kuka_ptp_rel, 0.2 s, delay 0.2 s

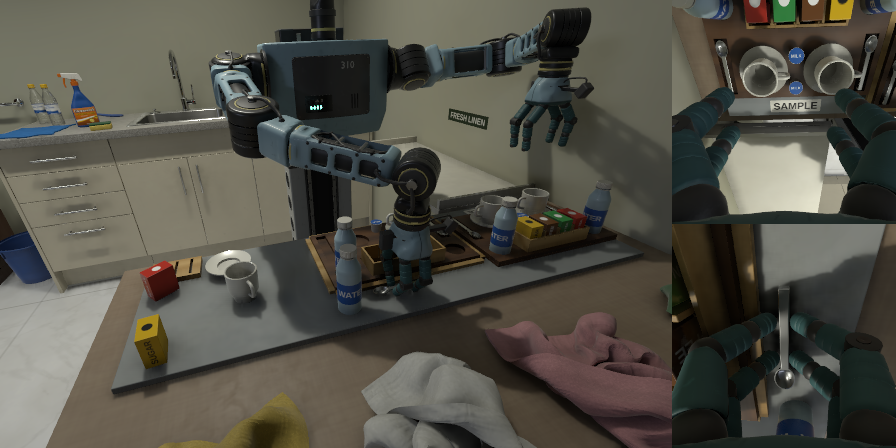R joints 76 2 -91 53 83 -84 51, 526 0 28, -9 -1 -100, 100 0 -9, 10, tips 18 -13 131, 19 13 130, -19 12 130, -19 -12 130. L joints 124 87 -112 115 -84 100 -65, 390 398 222, 0 0 -100, -5 -100 0, 79, tips 19 48 131, 19 -47 132, -19 -48 131, -19 48 131. Torso joints 684. Base. Camera 984 -259 420, -86 25 -45, 30 95 -4

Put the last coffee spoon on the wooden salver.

R: GRIP(0.0)
R: SET_thumb({thumb_x 0.0, thumb_y 3.2, thumb_z -2.2})
R: SET_index({index_x 0.0, index_y -5.2, index_z -3.0})
R: SET_middle({middle_x 0.0, middle_y -6.4, middle_z -2.9})
R: SET_ring({ring_x 0.0, ring_y 7.7, ring_z -2.8})
L: GRIP(79.4)
